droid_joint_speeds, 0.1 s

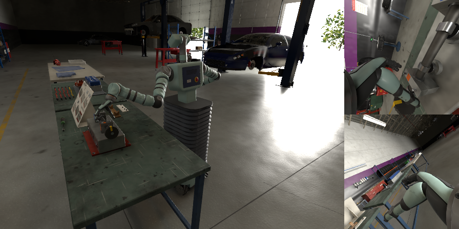R joints -6 73 -24 111 23 35 98, 402 -275 149, 21 98 -5, 98 -20 9, 81, tips 13 -10 103, 18 89 104, 3 90 105. L joints -36 40 78 93 55 -102 37, -57 788 185, -45 9 -89, -21 -98 1, 81, tips 13 11 103, 18 -89 104, 3 -89 105. Torso joints 228. Base. Camera -1099 1230 666, 66 -64 -38, -69 -72 2

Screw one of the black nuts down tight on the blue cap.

[0.00, 0.00, 0.00, 0.00, 0.00, 0.00, 0.00, 0.00, 0.000, 0.000, 0.000, 0.000, 0.000, 0.000, 0.000, 0.000, 0.000, -0.05, 0.11, 0.13, 0.01, 0.17, -0.20, 0.05, 0.00, 0.000, 0.000, 0.000, 0.000, 0.000, 0.000, 0.000, 0.000, 0.000, 0.000, 0.000, 0.000, 0.00]
